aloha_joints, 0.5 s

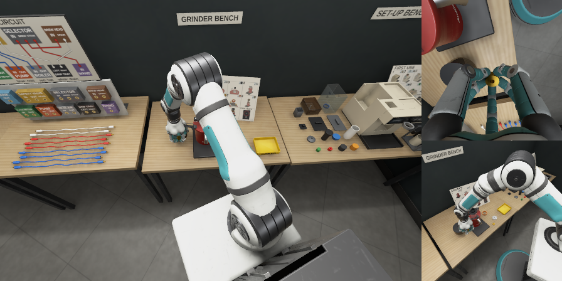R joints -7 49 94 0 37 -82, 623 73 190, 0 0 -100, 1 100 0, 19, tips 0 -18 146, 18 -6 147, 10 15 146, -9 14 145, -16 -5 146. Torso joints 831. Base. Camera 9 158 1007, 53 -24 -82, -41 -91 0
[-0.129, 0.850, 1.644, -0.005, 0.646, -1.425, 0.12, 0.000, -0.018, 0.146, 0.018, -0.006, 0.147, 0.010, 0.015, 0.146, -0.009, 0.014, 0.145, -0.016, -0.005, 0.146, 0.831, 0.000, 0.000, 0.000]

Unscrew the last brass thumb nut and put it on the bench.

[-0.187, 1.114, 1.562, 0.010, 0.467, -0.786, 0.02, 0.001, -0.007, 0.140, 0.000, 0.001, 0.136, 0.008, -0.002, 0.137, -0.008, 0.005, 0.141, -0.005, 0.000, 0.140, 0.831, 0.000, 0.000, 0.000]
